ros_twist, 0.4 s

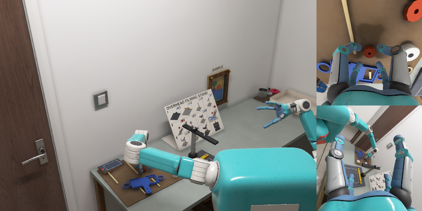R 391 -106 405, -28 96 -7, 96 28 1, 126, tips 0 -73 123, 72 0 123, 0 72 123, -72 0 123. L 454 547 40, -1 0 -100, 98 -21 0, 53, tips 0 32 123, 32 0 123, 0 -34 123, -34 0 123. Base. Camera -1064 450 1253, 88 0 -47, -1 -100 -3

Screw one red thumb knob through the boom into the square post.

right_twist: {linear: {x: 0.000, y: 0.000, z: 0.000}, angular: {x: 0.00, y: 0.00, z: 0.00}}
right_gripper: {position: 0.126}
right_thumb: {thumb_x: 0.000, thumb_y: 0.000, thumb_z: 0.000}
right_index: {index_x: 0.000, index_y: 0.000, index_z: 0.000}
right_middle: {middle_x: 0.000, middle_y: 0.000, middle_z: 0.000}
right_ring: {ring_x: 0.000, ring_y: 0.000, ring_z: 0.000}
left_twist: {linear: {x: 0.000, y: 0.000, z: -0.038}, angular: {x: 0.00, y: 0.00, z: 0.00}}
left_gripper: {position: 0.035}
left_thumb: {thumb_x: 0.000, thumb_y: -0.020, thumb_z: 0.000}
left_index: {index_x: -0.020, index_y: 0.000, index_z: 0.000}
left_middle: {middle_x: 0.000, middle_y: 0.018, middle_z: 0.001}
left_ring: {ring_x: 0.015, ring_y: 0.000, ring_z: 0.001}
cmd_vel: {linear: {x: 0.000, y: 0.000}, angular: {z: 0.000}}
